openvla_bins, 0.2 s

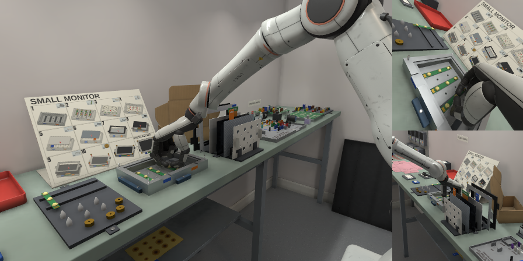R -94 131 821, -2 97 25, -97 -8 24, 0, tips 25 52 154, 27 78 157, 9 62 99, -14 57 89, -30 57 80. Base. Camera 339, -2 -97 -25

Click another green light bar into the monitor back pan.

128 126 128 128 128 128 0 128 128 128 128 128 128 128 128 126 128 128 126 128 129 127 128 128 128
